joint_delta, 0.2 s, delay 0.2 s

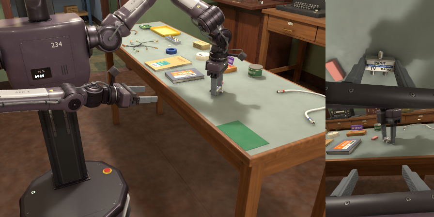R joints 84 8 -104 110 1 -9 -99, 288 303 846, -8 97 -22, 100 9 0, 87. L joints 13 129 -36 101 -63 33 -49, 309 584 815, 0 0 -100, 61 -79 0, 54. Torso joints 507. Camera 1216 -47 1312, -81 35 -47, 41 91 -2

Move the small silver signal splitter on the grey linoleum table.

R500500500501500500500500 L525520510519475513541490
